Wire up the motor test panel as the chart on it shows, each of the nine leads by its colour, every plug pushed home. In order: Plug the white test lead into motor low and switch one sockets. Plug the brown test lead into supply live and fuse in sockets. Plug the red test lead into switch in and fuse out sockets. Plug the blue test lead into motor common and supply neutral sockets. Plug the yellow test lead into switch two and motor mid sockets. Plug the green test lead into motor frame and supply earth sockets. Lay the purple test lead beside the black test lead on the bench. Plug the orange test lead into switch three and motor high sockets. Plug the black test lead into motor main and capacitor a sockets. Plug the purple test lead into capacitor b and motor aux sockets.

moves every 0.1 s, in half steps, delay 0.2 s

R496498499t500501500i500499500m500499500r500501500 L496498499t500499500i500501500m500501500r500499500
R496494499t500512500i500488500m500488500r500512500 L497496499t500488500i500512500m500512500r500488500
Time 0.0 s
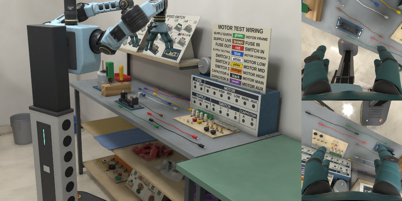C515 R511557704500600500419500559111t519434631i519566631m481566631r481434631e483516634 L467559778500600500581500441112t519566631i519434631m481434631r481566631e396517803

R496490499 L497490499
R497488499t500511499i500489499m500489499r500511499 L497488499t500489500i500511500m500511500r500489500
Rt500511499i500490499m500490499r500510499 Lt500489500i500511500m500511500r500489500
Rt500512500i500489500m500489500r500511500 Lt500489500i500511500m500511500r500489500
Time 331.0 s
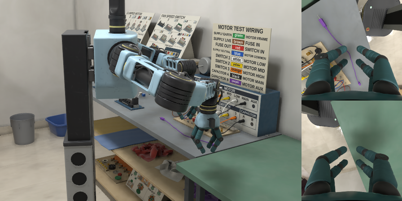C515 R549624553500600500598500519020t518482631i519518631m481518631r481482631e514556487 L539624643500600500401500488021t519519631i519482631m481482631r481518631e506569712

hold
hold
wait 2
R499498503 L499500503
hold
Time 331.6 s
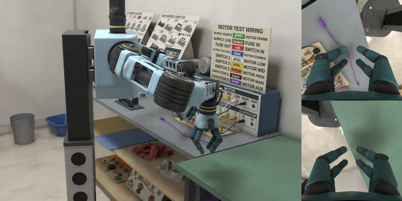C515 R548625553500600500598500518020t518482631i519518631m481518631r481482631e513555486 L539625643500600500401500487021t519519631i519482631m481482631r481518631e506570712

hold
R499500503
hold
hold
hold
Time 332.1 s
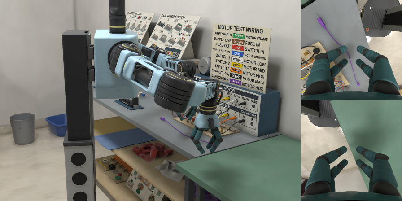C515 R549625553500600500598500518020t518482631i519518631m481518631r481482631e513555486 L539625643500600500401500487021t519519631i519482631m481482631r481518631e506570712

B501502504
B504508515
B508517531
B512527547
B516534560
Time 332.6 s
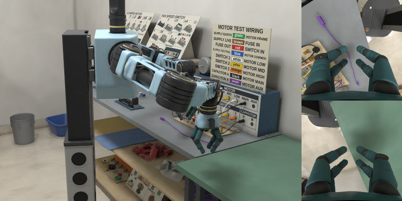C515 R550625555500600500598500520020t518482631i519518631m481518631r481482631e516556489 L539625645500600500401500485021t519519631i519482631m481482631r481518631e505570714

B518539568
L497500503 B518541573
B517541572
B516538567
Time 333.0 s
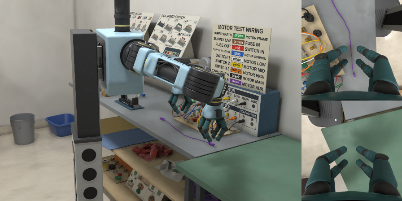C515 R560625585499600500594501535020t518482631i519518631m481518631r481482631e537556514 L535625672500600500405500470021t519519631i519482631m481482631r481518631e490570735

B515533558
B512525546
B508517530
B503507513
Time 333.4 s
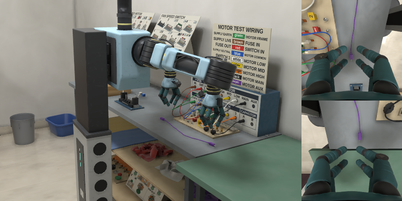C515 R566625623500600500585501552020t518482631i519518631m481518631r481482631e557556548 L524625703500600500412500452021t519519631i519482631m481482631r481518631e469570755

hold
hold
hold
hold
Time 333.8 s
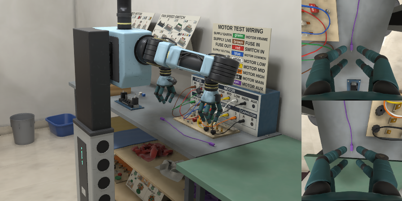C515 R566625633500600499582501557020t518482631i519518631m481518631r481482631e561555558 L520625711500600500415500447021t519519631i519482631m481482631r481518631e462570760

hold
hold
hold
hold
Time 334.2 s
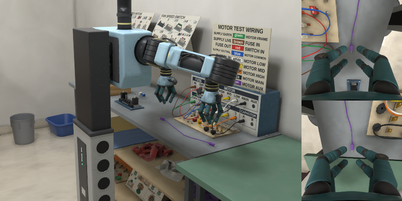C515 R566625633499600500582501557020t518482631i519518631m481518631r481482631e561556558 L521625711500600500415500447021t519519631i519482631m481482631r481518631e462570760

R497518499 L497518499
R496540501 L499540503
R496566501500502500500 L499566503
R496584501 L499582503
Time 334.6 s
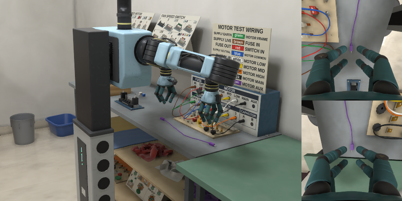C515 R566625632500600500582500557020t518482631i519518631m481518631r481482631e561556558 L520625711500600500415500447021t519519631i519482631m481482631r481518631e462570760

R496590501 L498590501
R497588499 L496588501
R497576499501500497500 L496576501
R497562499 L496562501
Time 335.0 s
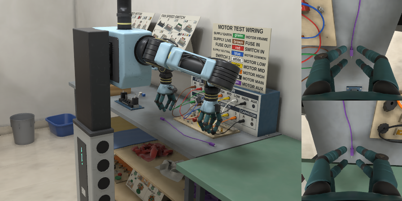C515 R566638633499600499583501556020t518482631i519518631m481518631r481482631e562560560 L521637711500600500415500447021t519519631i519482631m481482631r481518631e461574759

R498544501 L497544499
R497528499 L497530499
R498514501 L497516499
hold
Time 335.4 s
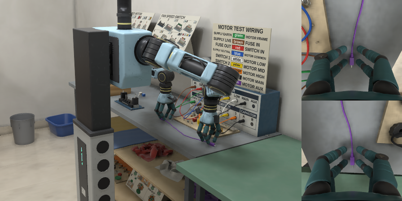C515 R566649633500600500583500556020t518482631i519518631m481518631r481482631e562565562 L521649711500600500415500447021t519519631i519482631m481482631r481518631e461578757

hold
hold
R498502501t500505500i500495500m500496500r500505500 L498502501t500496500i500504500m500504500r500496500
R498504501
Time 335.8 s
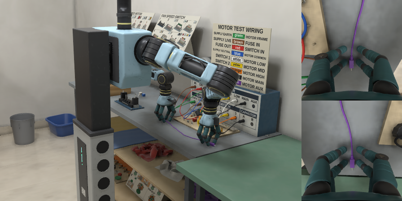C515 R566651633500600500583500556020t518482631i519518631m481518631r481482631e562565563 L520651711500600500415500447021t519518631i519482631m481482631r481518631e461579756

Rt500505500i500495500m500496500r500505500 L497502503t500496500i500504500m500504500r500496500
Rt500505500i500495500m500496500r500505500 Lt500496500i500504500m500504500r500496500
Rt500505500i500495500m500496500r500505500 Lt500496500i500504500m500504500r500496500
Rt500505500i500495500m500496500r500505500 Lt500496500i500504500m500504500r500496500
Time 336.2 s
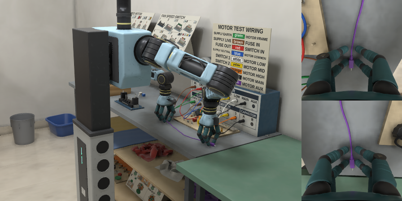C515 R565651633500600500583500556010t518487631i519514631m481514631r481486631e562565563 L520651711500600500415500447013t519514631i519485631m481485631r481515631e461579756

Rt500505500i500495500m500501500r500501500 Lt500496500i500504500m500505500r500496500
Rt500505500i500495500m500501500 L500504500t500496500i500504500m500499500r500501500
Rt500505500i500495500 Lt500496500i500504500m500499500r500501500
Rt500506500i500494500 Lt500496500i500504500
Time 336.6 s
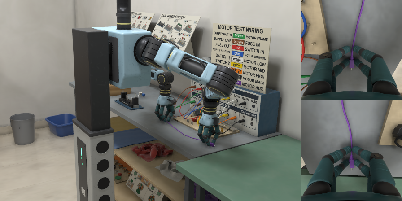C515 R565651633500600500583500556000t518493631i519508631m481513631r481486632e562566563 L520651712500600500415500447003t519509631i519490631m481487631r481513631e461579756

Lt500496500i500504500
Rt500507499i500492499 Lt500495500i500505500
Rt500513493i500482490m500484493r500517493 Lt500495500
Rt500523486i500468479m500469483r500531483 Lt500494500i500506500
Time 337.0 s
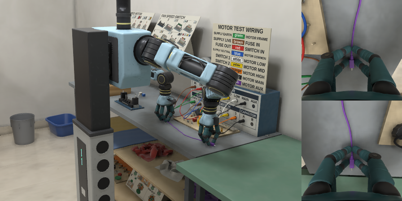C515 R565650633500600500583500556000t518494633i519508633m481514631r481487631e562565563 L520651711500600500415500447000t519507631i519492631m481486631r481514631e461579756

Rt500530479i500459467m500461473r500539473 Lt500494499i500507499
Rt500528481 Lt500492496i500511495m500509497r500491497
Ri500461469r500537473 Lt500481489i500526484m500525488r500475488
R497504497m500463474 L498506501t500473482i500538472m500536477r500464477
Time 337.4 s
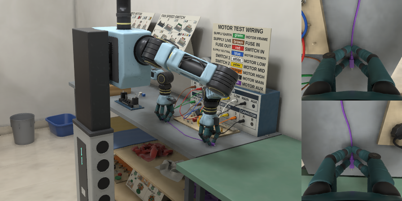C515 R566651633500600501583499556000t518496631i519506632m481511631r481490631e562565563 L520650711500600499415500448000t519506633i519493633m481486631r481514631e460579756

R497498497 L497498499t500471481i500540469m500537474r500463474
R497492497 L497490499t500472481i500539469
R496480499 L497478497
R496466501 L499466496
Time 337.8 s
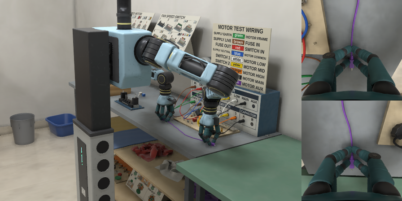C515 R566651633500600500583500556000t518496631i519506632m481511631r481490631e562565563 L520651712500600500415500447000t519504631i519494632m481489631r481511631e460579756

R495456504 L501458496e509482507
R495456504 L501456496
R497468503e504486499 L501468497
R498482501e505486502 L499482498
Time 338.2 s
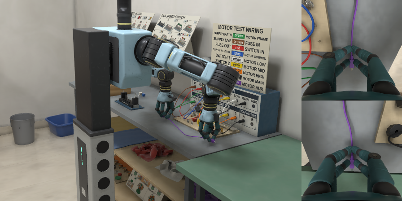C515 R565645633500600500583500556000t518496631i519506632m481511631r481490631e562564562 L521645711500600500415500447000t519504631i519494632m481489631r481511631e461578757

Re503492503
hold
hold
hold
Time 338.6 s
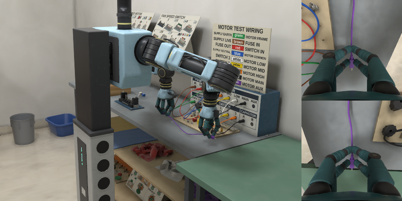C515 R565642633500600500583500556000t518496631i519506632m481511631r481490631e562562561 L521642711500600500415500447000t519504631i519494632m481489631r481511631e461576758

R497478503 L499478496
R494452506 L502452493500502500500
R495422508 L510418486500506500500
R495406510500496500500 L518394479500514500500
R502404510501490502500 L535378468500530500500
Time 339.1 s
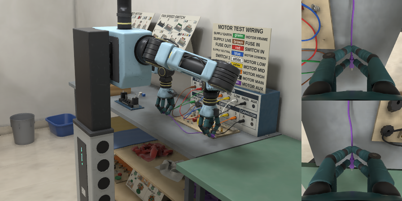C515 R565639634500600500583500556000t518496631i519506632m481511631r481490631e562561561 L521639710500600500415500448000t519504631i519494632m481489631r481511631e462575758

R508414510501484502500 L553374458500548500500
R513430506503472501500 L567384450500562500500
R518448502503458501500 L572402446501570502500
R518466498505438502500 L572432446501570502500
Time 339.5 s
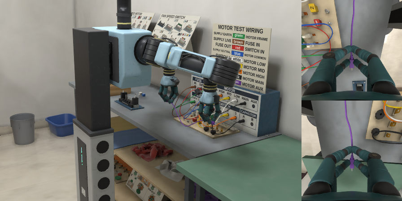C515 R565624636500600501580500559000t518496631i519506632m481511631r481490631e563557560 L526621706501600500408501460000t519504631i519494632m481489631r481511631e469570758

R519482495507422502500 L566458448500566500500
R519492493509412501500 L563480452500562500500
R520496491510406498500 L561492452499562498500e562480454
R520498491510404498500e492488484 L562496454499560498500
